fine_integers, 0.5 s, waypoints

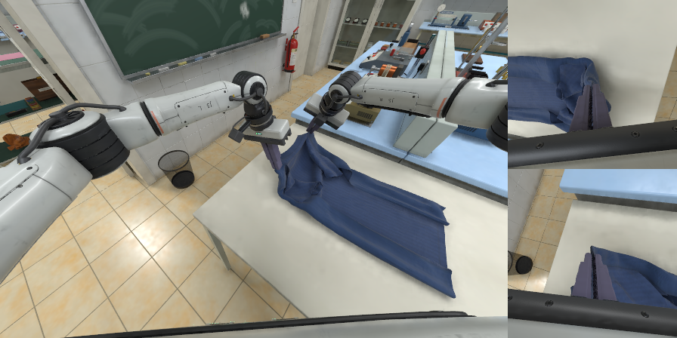R 716 -267 929, 53 -2 -85, -51 -80 -30, 5. L 523 -99 932, 0 -33 -94, 58 77 -27, 3. Base. Head -3 48. Camera 149 -4 1332, 67 -4 -74, -5 -100 0
71612,-26720,92863,-27366,9103,-7877,464,52306,-9886,93249,9156,28635,-4848,313,0,0,0,-541,8375

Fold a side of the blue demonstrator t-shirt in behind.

74126,-23833,88799,-26939,8798,-8076,330,54794,-7105,89094,8789,28910,-4256,273,-1,0,-3,-544,8375
